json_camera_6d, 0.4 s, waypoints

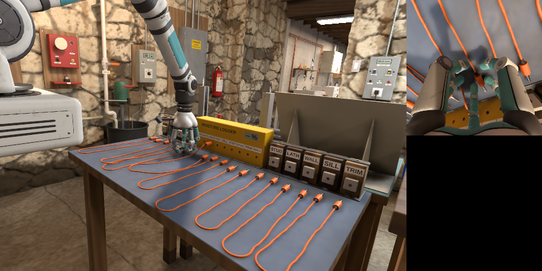R -81 51 968, -6 97 24, 58 -17 80, 44, tips 0 -30 147, 29 -9 147, 18 24 146, -18 24 147, -29 -9 147. Base. Camera 1074, 6 -97 -24
{"arm": {"position": [-0.081, 0.051, 0.968], "rotation": [-0.813, -0.187, 0.552, 0.580, -0.166, 0.797], "gripper": 0.044, "thumb": [0.000, -0.030, 0.147], "index": [0.029, -0.009, 0.147], "middle": [0.018, 0.024, 0.146], "ring": [-0.018, 0.024, 0.147], "little": [-0.029, -0.009, 0.147]}, "base": [0.000, 0.000, 0.000]}

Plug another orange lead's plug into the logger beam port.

{"arm": {"position": [-0.082, 0.062, 0.970], "rotation": [-0.813, -0.187, 0.552, 0.580, -0.167, 0.797], "gripper": 0.040, "thumb": [0.000, -0.027, 0.147], "index": [0.025, -0.009, 0.147], "middle": [0.016, 0.022, 0.146], "ring": [-0.016, 0.022, 0.147], "little": [-0.025, -0.008, 0.147]}, "base": [0.000, 0.000, 0.000]}
